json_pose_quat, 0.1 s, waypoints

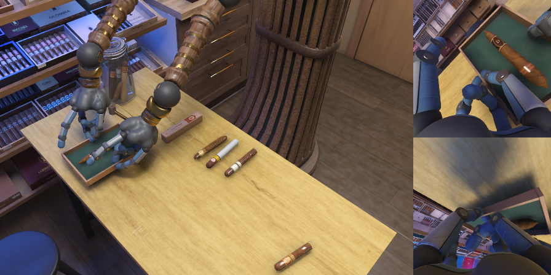R 847 -171 806, 36 21 -91, -12 98 18, 1, tips 0 -8 179, -26 0 113, 0 12 180, -109 0 179. L 846 -4 807, 65 -20 -73, -11 -98 17, 2, tips 0 9 179, 110 0 179, 0 -13 180, 26 0 113. Camera 1186 754 1703, -49 -50 -71, -71 70 0
{"right": {"position": [0.847, -0.171, 0.806], "rotation": [0.189, -0.042, 0.976, 0.100], "gripper": 0.001, "thumb": [0.000, -0.008, 0.179], "index": [-0.026, 0.000, 0.113], "middle": [0.000, 0.012, 0.180], "ring": [-0.109, 0.000, 0.179]}, "left": {"position": [0.846, -0.004, 0.807], "rotation": [0.098, 0.931, -0.022, 0.351], "gripper": 0.002, "thumb": [0.000, 0.009, 0.179], "index": [0.110, 0.000, 0.179], "middle": [0.000, -0.013, 0.180], "ring": [0.026, 0.000, 0.113]}}

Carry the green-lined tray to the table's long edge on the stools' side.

{"right": {"position": [0.848, -0.172, 0.794], "rotation": [0.190, -0.043, 0.976, 0.094], "gripper": 0.000, "thumb": [0.000, 0.000, 0.174], "index": [-0.026, 0.000, 0.114], "middle": [0.000, -0.001, 0.173]}, "left": {"position": [0.846, -0.009, 0.794], "rotation": [0.101, 0.931, -0.025, 0.349], "gripper": 0.000, "thumb": [0.000, 0.004, 0.176], "middle": [0.000, -0.001, 0.174], "ring": [0.026, 0.000, 0.114]}}
